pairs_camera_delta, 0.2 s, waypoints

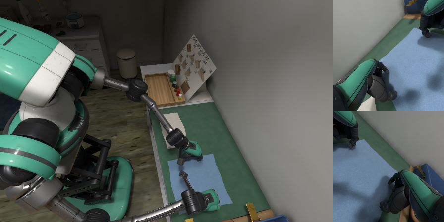R 165 399 775, -5 65 75, 94 -22 26, 37, tips 15 11 124, 15 82 125, 6 44 75, -10 40 66, -21 39 60. L 128 250 900, -6 65 75, -100 0 -8, 37, tips 15 -11 125, 15 -83 125, 6 -44 74, -10 -40 66, -21 -40 60. Base. Camera 863, 5 -65 -76

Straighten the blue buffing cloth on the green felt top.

R: position x=+0 y=+5 z=+5 rotation rx=+0.2 ry=+0.3 rz=-0.3 grip=+1 thumb thumb_x=+0 thumb_y=+0 thumb_z=+0 index index_x=+0 index_y=+0 index_z=+0 middle middle_x=+0 middle_y=+0 middle_z=+0 ring ring_x=+0 ring_y=+0 ring_z=-1 little little_x=+1 little_y=+0 little_z=-1 | L: position x=+0 y=+4 z=+4 rotation rx=-0.1 ry=+0.1 rz=-0.1 thumb thumb_x=+0 thumb_y=+0 thumb_z=+0 index index_x=+0 index_y=+0 index_z=+0 middle middle_x=-1 middle_y=+1 middle_z=+0 ring ring_x=+0 ring_y=+1 ring_z=-2 little little_x=+0 little_y=+0 little_z=-1 | base forward=+0 left=+0 turn_left=+0.0
